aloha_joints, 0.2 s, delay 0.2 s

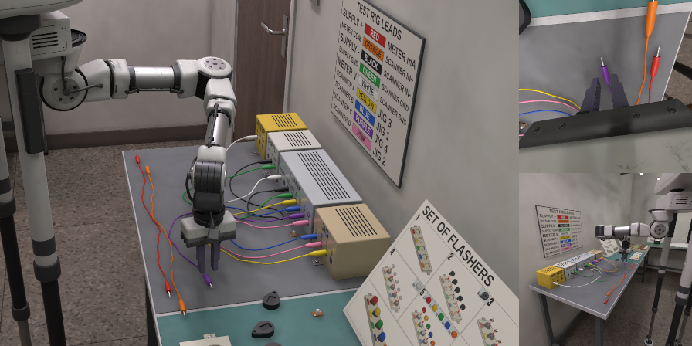R joints 8 87 105 119 -80 -78 -27, 401 -382 45, 0 0 -100, -98 20 0, 19. Torso joints 676. Base. Camera -253 -1430 946, 53 71 -47, 82 -58 5
[0.139, 1.523, 1.834, 2.075, -1.397, -1.362, -0.464, 0.17, 0.676, 0.000, 0.000, 0.000]

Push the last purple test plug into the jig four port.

[0.148, 1.471, 1.892, 2.042, -1.327, -1.331, -0.462, 0.17, 0.676, 0.000, 0.000, 0.000]
